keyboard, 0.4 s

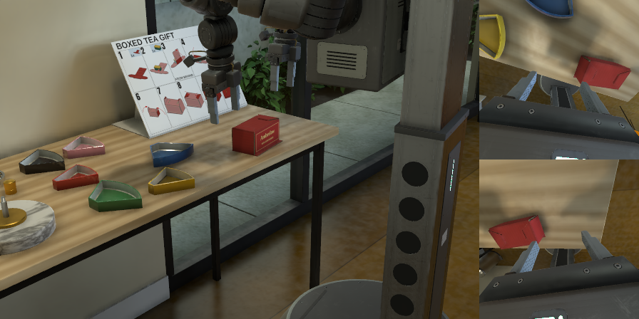R 115 482 1728, -6 99 -8, 54 10 83, 84. L -46 482 1481, 6 99 9, 55 -10 83, 84. Base. Camera 624, -1 38 92, 100 2 0

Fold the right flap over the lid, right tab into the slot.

esc
